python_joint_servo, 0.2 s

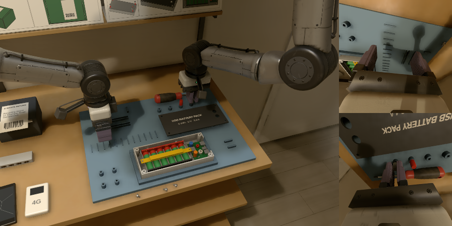R joints -26 7 -26 101 -5 -75 28, 171 -122 50, 0 0 -100, -1 100 0, 10. L joints 6 47 -90 113 7 -67 -3, 89 199 79, 0 0 -100, 100 0 0, 82. Torso joints 609. Base. Camera -503 213 688, 67 -25 -69, -31 -95 4
right.servo_j([-0.450, 0.130, -0.459, 1.763, -0.089, -1.307, 0.481])
right.gripper.move(0.010)
left.servo_j([0.105, 0.816, -1.563, 1.979, 0.119, -1.161, -0.049])
left.gripper.move(0.082)
torso.move(0.609)
base.move(0.000, 0.000, 0.000)

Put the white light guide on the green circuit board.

right.servo_j([-0.464, 0.134, -0.459, 1.823, -0.092, -1.353, 0.478])
right.gripper.move(0.000)
